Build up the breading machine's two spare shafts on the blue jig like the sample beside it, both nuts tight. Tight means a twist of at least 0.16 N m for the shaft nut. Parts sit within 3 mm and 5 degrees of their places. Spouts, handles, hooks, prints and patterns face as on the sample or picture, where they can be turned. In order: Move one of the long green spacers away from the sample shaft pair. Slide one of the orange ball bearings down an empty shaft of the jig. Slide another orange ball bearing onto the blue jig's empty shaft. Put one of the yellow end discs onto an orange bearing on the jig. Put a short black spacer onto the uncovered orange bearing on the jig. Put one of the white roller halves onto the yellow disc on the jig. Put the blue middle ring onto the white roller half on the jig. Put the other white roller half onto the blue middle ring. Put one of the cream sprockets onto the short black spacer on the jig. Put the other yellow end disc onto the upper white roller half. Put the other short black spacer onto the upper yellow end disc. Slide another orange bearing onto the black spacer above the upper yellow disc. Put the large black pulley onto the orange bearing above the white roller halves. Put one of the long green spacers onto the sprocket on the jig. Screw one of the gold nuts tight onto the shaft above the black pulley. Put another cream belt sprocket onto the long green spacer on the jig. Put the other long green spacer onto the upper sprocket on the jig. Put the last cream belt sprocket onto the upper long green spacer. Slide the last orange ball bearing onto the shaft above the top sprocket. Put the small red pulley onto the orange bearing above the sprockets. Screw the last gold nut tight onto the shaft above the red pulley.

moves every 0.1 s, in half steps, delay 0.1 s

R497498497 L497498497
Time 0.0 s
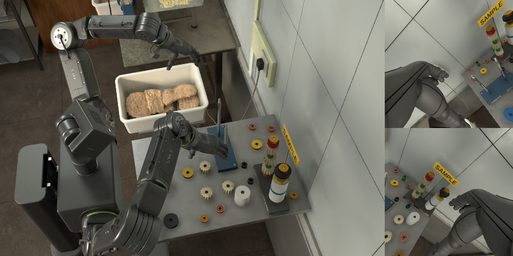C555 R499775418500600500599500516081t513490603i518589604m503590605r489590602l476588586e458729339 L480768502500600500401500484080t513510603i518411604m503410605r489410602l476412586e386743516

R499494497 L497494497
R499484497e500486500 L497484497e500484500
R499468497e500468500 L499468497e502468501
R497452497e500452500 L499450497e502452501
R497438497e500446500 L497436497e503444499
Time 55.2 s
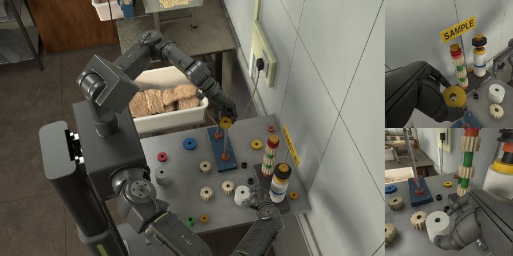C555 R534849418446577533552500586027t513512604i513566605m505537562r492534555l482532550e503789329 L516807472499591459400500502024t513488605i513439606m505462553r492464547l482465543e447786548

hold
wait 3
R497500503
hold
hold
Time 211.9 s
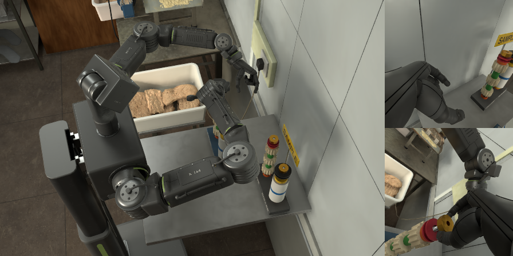C555 R511806499517598513518484597015t512520604i512557605m505538553r492536547l482535543e521757398 L538813512494571430400500508032t512491604i512430605m506463562r491466555l482467549e443779551

R499508497
R499512497
R496512498
hold
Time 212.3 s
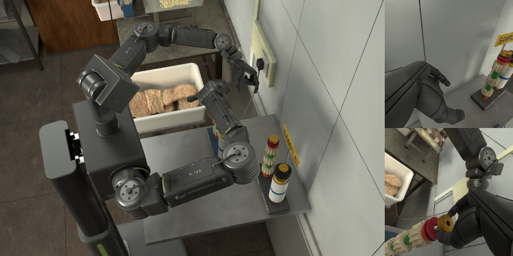C555 R511807499517598513518484597015t512520604i512557605m505538553r492536547l482535543e521758398 L538813512494571430400500508032t512491604i512430605m506463562r491466555l482467549e443779551

hold
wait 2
Rt500508499i501493499
R500496496499500502500t500499500i500499500
R498496495492498510500i500501500
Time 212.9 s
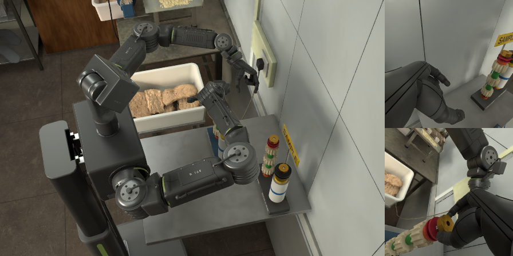C555 R511808499517598513518484597016t512519604i512557605m505538553r492536547l482535543e521759399 L538813512494571430400500508032t512491604i512430605m506463562r491466555l482467549e443779551

R496494494484496517500t500499500i500501500
R496494494479496524500t500499500i500502500
R497494492479496526500t500497500i500502500
R512494481485494520500t500494500i500507500m500499503r500500501l500498502
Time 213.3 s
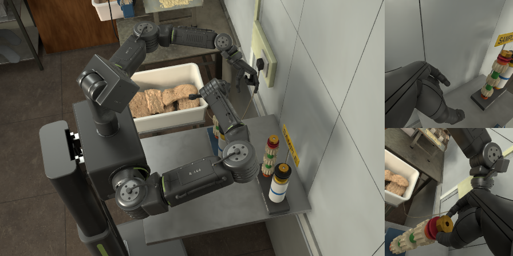C555 R510807498507600505517494598020t512517604i512561606m505538553r492536547l482535543e521758400 L538813512494571430400500508032t512491604i512430605m506463562r491466555l482467549e443779551

R524496469491492511500i501507499m500500505r500498505l500499502e507506477
R530498454497490503500i501506499m500500505r500499504l501498504e511506457
R523498444500490500500m500500505l500500503e512504451
R499500445500490500500i501497500m500499504r500500502l500500502
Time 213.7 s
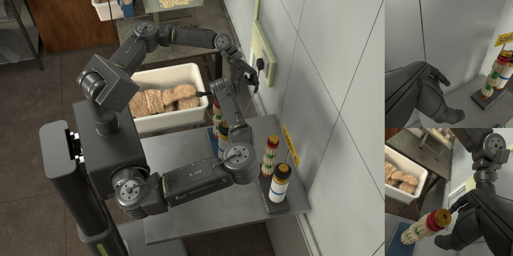C555 R514807494500600500513500599031t512512604i513573605m505537558r492534551l482533546e522758395 L538813512494571430400500508032t512491604i512430605m506463562r491466555l482467549e443779551

R477498452500490500500i501494500m500499503l500500501
R455498473500488500500i501492500r500500502l500500501
R446498495500488500500i503492501m500500501l500500501
R452500523500488500500r500500502l500500501
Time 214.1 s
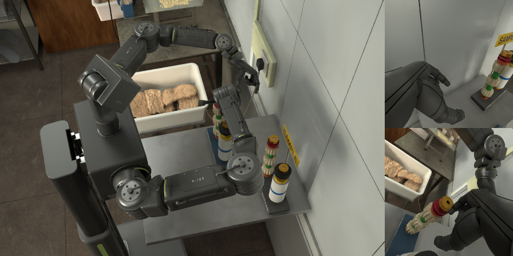C555 R511807487500600500508500600027t512512604i512565604m505536562r492534553l482534548e523758390 L538813511494571430400500508032t512491604i512430605m506463562r491466555l482467549e442779551

R470500542500488500500
R500502548500488500500i499501500r500499502l501499502
R524500542500490500500i499502500
R543500522500490500500i498504500
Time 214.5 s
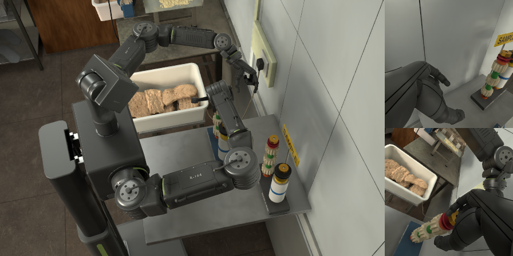C555 R507807493500600500500500600025t512512604i514563605m505537562r492534555l482533550e522760397 L537813512494571430400500508032t512491604i512430605m506463562r491466555l482467549e443779551

R553500502500490500500i498504500
R551500476500490500500e507514477
R537500457502492501500i498497500e510508461
R511498446501492498500i499495500
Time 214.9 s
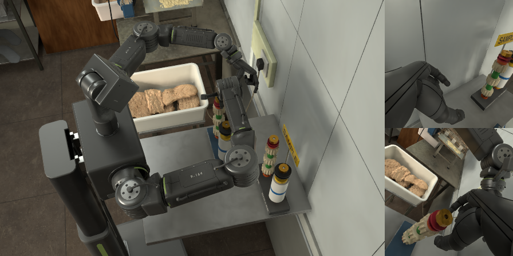C555 R514807494500600500494500600030t512512604i512572605m505537562r492533556l482532550e523763395 L538813512494571430400500508032t512491604i512430605m506463562r491466555l482467549e443779551

R484498448501490498500i500493500
R461498464500488500500i501493500
R449498488500488500500i502494500
R451500514500490500500
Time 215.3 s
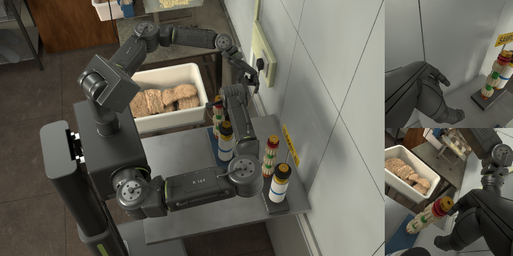C555 R513807487500600500489500599026t512512604i511564605m505537562r492533556l482532550e524762390 L538813512494571430400500508032t512491604i512430605m506463562r491466555l482467549e442779551

R466500536500490500500i501501500
R492500546500490500500i500503500
R516500545500490500500i500504500
R537500530500490500500i499507500
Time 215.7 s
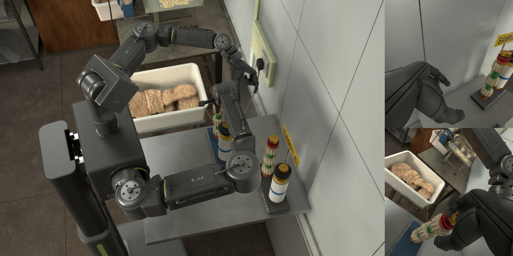C555 R508807493500600500483500599025t512512604i514561605m505537562r492533556l482532550e522764397 L537812512494571430400500508032t512491604i512430605m506463562r491466555l482467549e443779551

R553500513500490500500i498507500
R554502485500490500500
R543500464500490500500i498498500
R517498449501490498500e509504463
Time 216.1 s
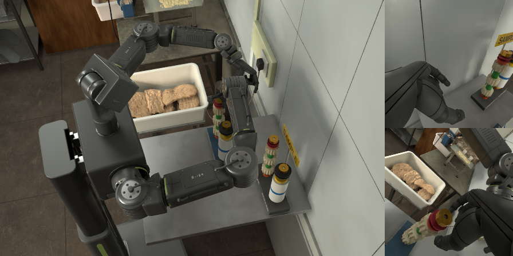C555 R515808495500600500477500597030t512512604i512572605m505537562r492533556l482532550e523767397 L538813512494571430400500508032t512491604i512430605m506463562r491466555l482467549e443779551

R492498447501490498500i500495500e508498460
R467498460501490498500i501493501
R450498480500490500500i502493501
R448500507500488500500
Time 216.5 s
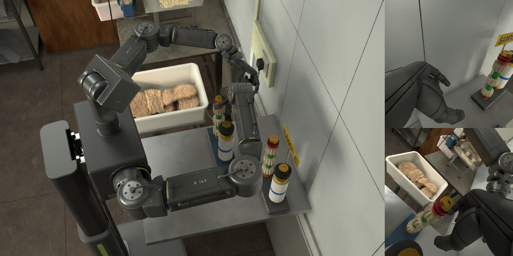C555 R515808488501600500472500596027t512512604i511565605m505537562r492533556l482532550e524766391 L538813512494571430400500508032t512491604i512430605m506463562r491466555l482467549e442779551

R457500530499488502500
R484500545499490502500i500502500
R506500548499490502500i500505500
R532500537500490500500i499506499
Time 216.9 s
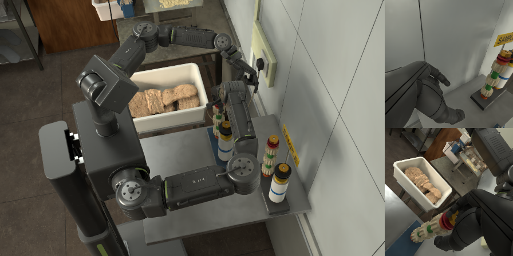C555 R509808492500600500466500594025t512512604i514561606m505537562r492533556l482532550e523768398 L537812512494571430400500508032t512491604i512430605m506463562r491466555l482467549e443779551

R550500520501490498500i498506499
R555500497503490499500i498502499
R548500472503492499500i498498500
R526498452502492501500e509502467
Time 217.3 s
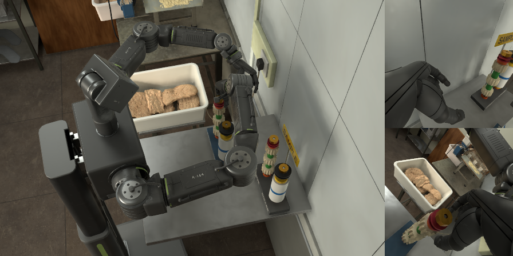C555 R516808496500600500460500592030t512512604i512572605m505537562r492533556l482532550e522770401 L538813512494571430400500508032t512491604i512430605m506463562r491466555l482467549e443779551

R500498446500490500500i500496500e510502461
R473498454500490500500i501494500e508498471
R455498473500488500500i502495500
R447500498500490500500i502498501
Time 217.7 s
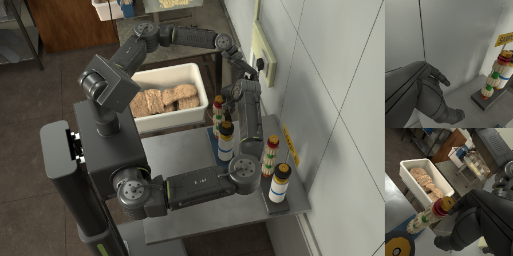C555 R517808488500600500456500590027t512512604i511565605m505537562r492533556l482532550e524770394 L538813512494571430400500508032t512491604i512430605m506463562r491466555l482467549e442779551

R452500522498490499500i501501501
R473500541i501502501
R493500549i500505500
R504500538i499507500
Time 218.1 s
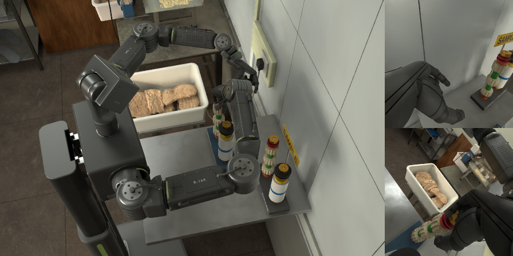C555 R510808492500600500451501587025t512512604i514561605m505537562r492533556l482532550e522770400 L537812512494571430400500508032t512491604i512430605m506463562r491466555l482467549e443779551

Ri498507500
Ri498503500
hold
Ri499499500
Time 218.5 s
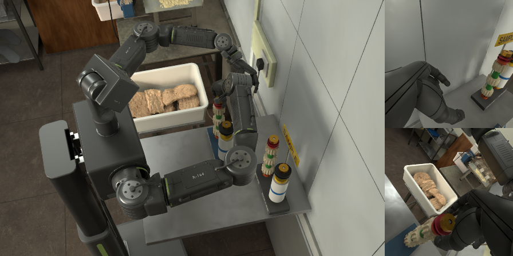C555 R511808496500600499451501587028t512512604i513569605m505537562r492533556l482532550e522770403 L538813512494571430400500508032t512491604i512430605m506463562r491466555l482467549e443779551

Ri500498500
Ri500497500
R501500498i501496500
R510500502
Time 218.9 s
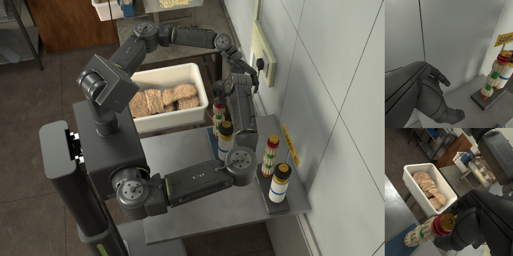C555 R511808496500600500451501587028t512512604i512569605m505537562r492533556l482532550e522770403 L537813512494571430400500508032t512491604i512430605m506463562r491466555l482467549e443779551

R521500506
R529500503i500496499
R535500499
R536500502
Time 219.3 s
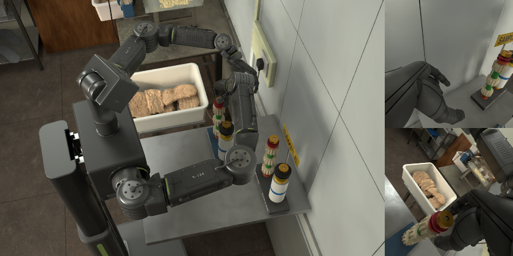C555 R514808497500600499451500587029t512512604i513569605m505537562r492533556l482532550e521771405 L537813512494571430400500508032t512491604i512430605m506463562r491466555l482467549e443779551

R530498506i500494500
R498498510
R462498508i500501500e496492509
R438498494i500502500e503488488
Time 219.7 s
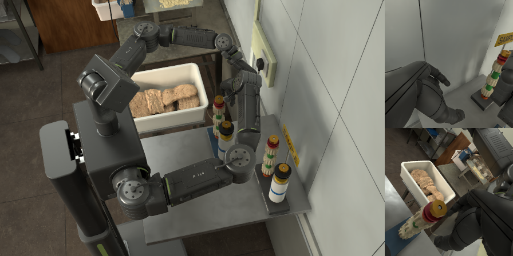C555 R518808498500600499451500587026t512512604i513564605m505537562r492533556l482532550e520772407 L538813512494571430400500508032t512491604i512430605m506463562r491466555l482467549e443779551

R438498477
R468498474
R503498482
R539498499i500501500
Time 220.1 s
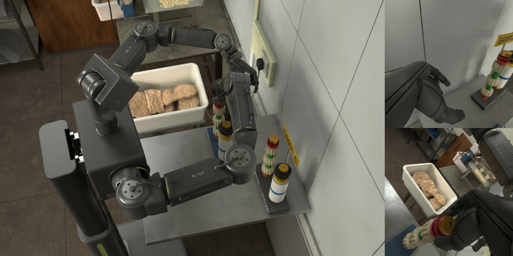C555 R510808496501600500451501587027t512512604i513566605m505537562r492533556l482532550e522770403 L537812512494571430400500508032t512491604i512430605m506463562r491466555l482467549e443779551

R554500511
R525500517i499498500
R486500514i499496500
R467498506
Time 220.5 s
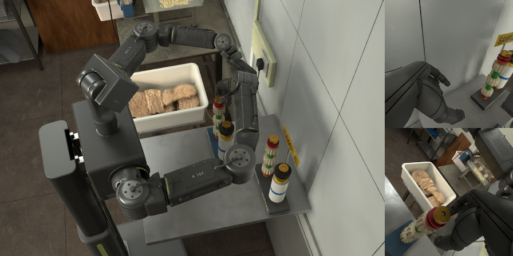C555 R516809498500600499451500587028t512512604i513568605m505537562r492533556l482532550e521771406 L538813512494571430400500508032t512491604i512430605m506463562r491466555l482467549e443779551

Ri500499500
R487498499
hold
hold
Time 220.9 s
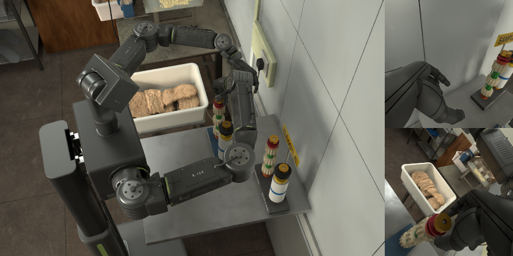C555 R512808499500600500451501587027t512512604i512566605m505537562r492533556l482532550e520771406 L537812512494571430400500508032t512491604i512430605m506463562r491466555l482467549e443779551

hold
Rt500505500i500495500
Rt500511500i500489500
Rt500512500i500488500
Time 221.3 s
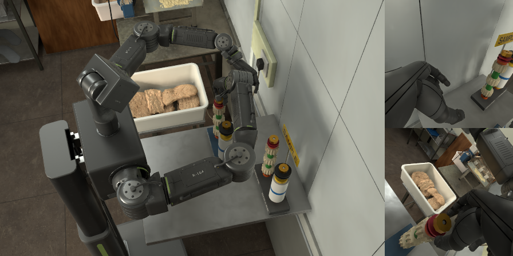C555 R512808499500600500451500587023t512514604i512563605m505537562r492533556l482532550e520771406 L538813512494571430400500508032t512491604i512430605m506463562r491466555l482467549e443779551

Rt500503500i500497500
Rt501507498i501492498m500500499r500500499l500500499
Rt503519494i504481493m500500497r500500497l500500498
Rt504529489i505472488
Rm500500497r500500497l501500498
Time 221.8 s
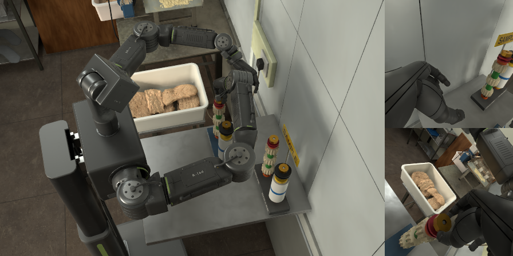C555 R512809500500600500451500587013t512521604i514556605m505537560r492533554l482533549e520771406 L538813512494571430400500508032t512491604i512430605m506463562r491466555l482467549e443779551

R492498493502508501500t504528489i504472488m500500497l501501498
R489496491502520501500r500500498e504484484
R487498490500532500500m500500497r500500498l500500498
R486496492500540500500r500500498l500500498
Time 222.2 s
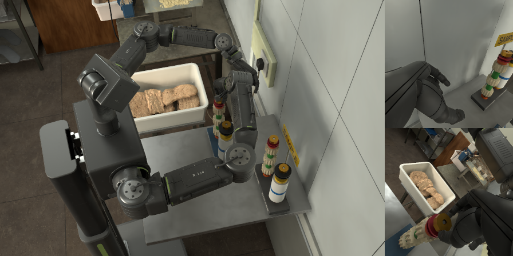C555 R512809499500600500456500590012t509522604i513556605m506537557r492534551l483533547e521769404 L538813512494571430400500508032t512491604i512430605m506463562r491466555l482467549e442779551

R488496493500542500500
R490496494500542500500t511527490m500500498r500500498l500500498
R492498494500542500500
R492496494500544500500t514528490m500501498r500501498l500501499
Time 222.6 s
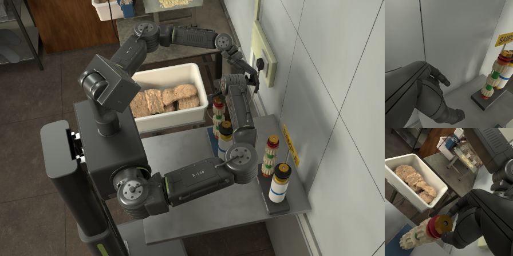C555 R511809499500600500478500598011t505523603i513556605m506537554r492533549l482533544e521764402 L538813512494571430400500508032t512491604i512430605m506463562r491466555l482467549e442779551

R492496494500544500500
R492496494500544500500t515528489l500501499
R491498496500544500500e491464505
R491498496500544500500t516528489r499501499l500501499
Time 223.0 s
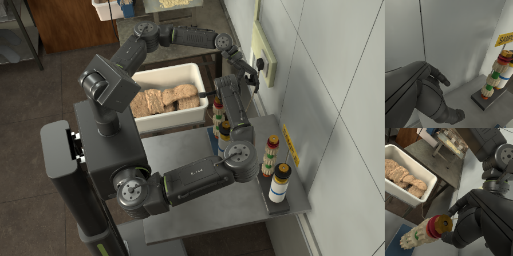C555 R511809499500600500503500600012t505523603i514556605m506538553r492534548l482534543e521759401 L538813512494571430400500508032t512491604i512430605m506463562r491466555l482467549e442779551

R491496496501544498500
R491496496501544498500t518528489
R491496496500540500500
R491498496500530500500t520528488r500501500
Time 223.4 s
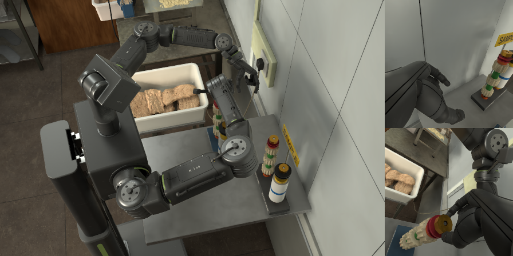C555 R511809499500600500529500596012t503523603i514556605m506538553r491535547l482535543e519754403 L538813512494571430400500508032t512491604i512430605m506463562r491466555l482467549e442779551

R491496496500524500500
R497498497500496500500
R500498496500490500500
hold
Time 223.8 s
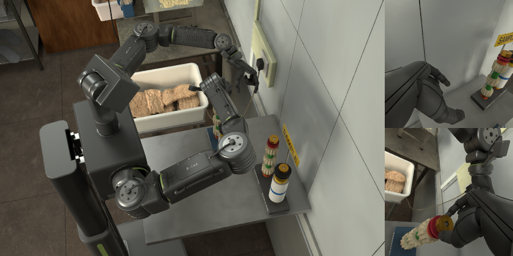C555 R511808499500600500534500594013t510522604i514557605m506538553r492536547l482535543e519754403 L537813512494571430400500508032t512491604i512430605m506463562r491466555l482467549e442779551

R499498497
hold
Rt510523492i502477492
Rt504508498i500492498
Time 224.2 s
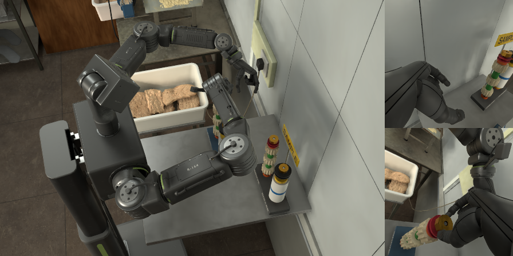C555 R511808499500600500530500595014t512521604i514557605m506538553r492536547l482535543e519754403 L538813512494571430400500508032t512491604i512430605m506463562r491466555l482467549e442779551

R497496497t500499500i500501500
Ri500501500
R500492496t501499500i500502500
R500480496t501498500i500502500
R501464492501502503500t501494500i500505500m500500501r500499501l500499501
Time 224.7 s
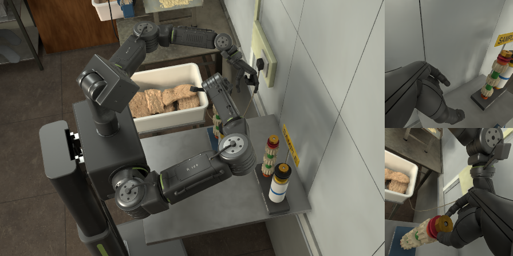C555 R511808499500600500531500595018t511519604i514560606m506538553r492536547l482535543e519754403 L538813512494571430400500508032t512491604i512430605m506463562r491466555l482467549e443779551

R506458474502500505500t501489500i500511500m500499505r500498503
R514458454504500510500t501486500i499515500m500500505r500499505l500498504
R525462428507500516500i499511500m500500505r500499504e519502417
R532464407508500523500i499505500m500500505e520510398
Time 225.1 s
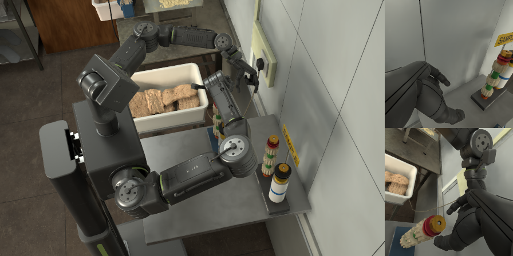C555 R512802495497600501531500595036t512507604i513573606m506537557r492534551l482533545e520753395 L537813512494571430400500508032t512491604i512430605m506463562r491466555l482467549e443779551

R535468400507500525500r500500502l501499502
R535472400507500525500r500500502l501499502
R529476413506500522500
R526478426506500518500m500500501r500500502l500500501
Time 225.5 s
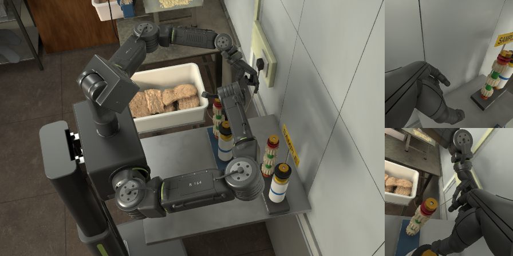C555 R518797479484599506532499595041t513503604i513576606m506537562r492534554l482532548e523756377 L538813512494571430400500508032t512491604i512430605m506463562r491466555l482467549e443779551

R518482447504500512500l500500501
R511486461503500510500
R505492476l500501501
hold
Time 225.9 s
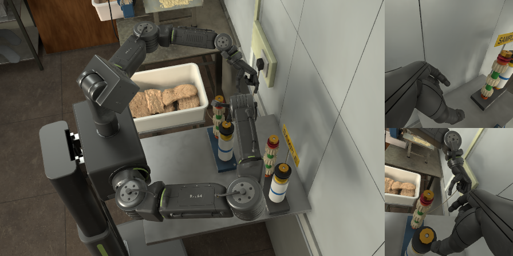C555 R520794471477597509532499595041t513503604i513576606m506537562r492534555l482532549e522758369 L538813512494571430400500508032t512491604i512430605m506463562r491466555l482467549e443779551

R500498496
hold
hold
hold
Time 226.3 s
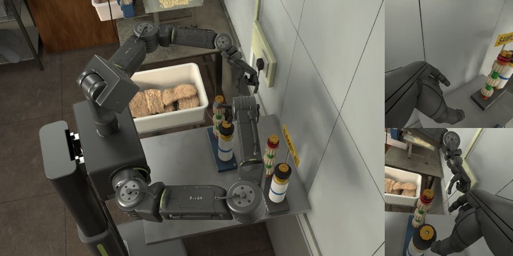C555 R521793470476597508532500595041t513503604i513576606m506537562r492534555l482533550e522758369 L538813512494571430400500508032t512491604i512430605m506463562r491466555l482467549e443779551

hold
hold
hold
hold
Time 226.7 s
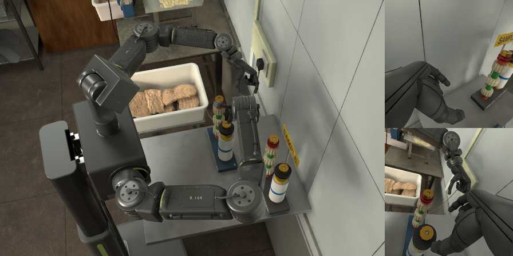C555 R521793470476597508532500595041t513503604i513576606m506537562r492534555l482533550e522758369 L538813512494571430400500508032t512491604i512430605m506463562r491466555l482467549e443779551

hold
hold
hold
hold
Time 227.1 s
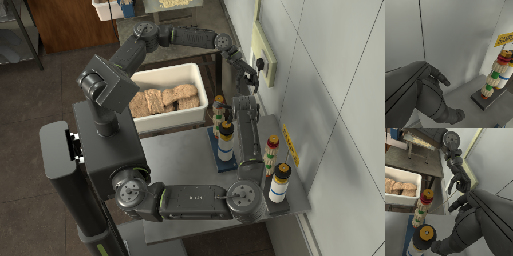C555 R521793470476597508532500595041t513503604i513576606m506537562r492534555l482533550e522758369 L538813512494571430400500508032t512491604i512430605m506463562r491466555l482467549e443779551

done
